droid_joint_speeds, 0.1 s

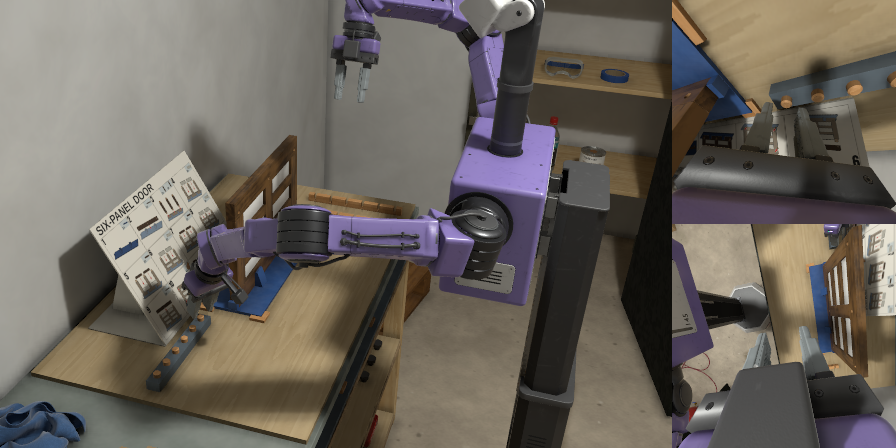R joints 156 43 60 100 3 -105 -7, 400 -123 1346, 0 34 -94, 100 0 1, 40. L joints 101 28 49 77 -64 -42 24, 645 162 918, 33 -19 -93, 50 87 0, 30. Torso joints 830. Base. Camera -21 1411 1924, 24 -84 -49, -96 -29 3

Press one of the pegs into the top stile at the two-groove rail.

[0.02, 0.02, 0.00, 0.03, -0.01, 0.01, 0.01, 0.58, -0.12, 0.02, 0.04, -0.01, -0.15, 0.06, 0.04, 0.68, 0.004, 0.000, 0.000, 0.00]
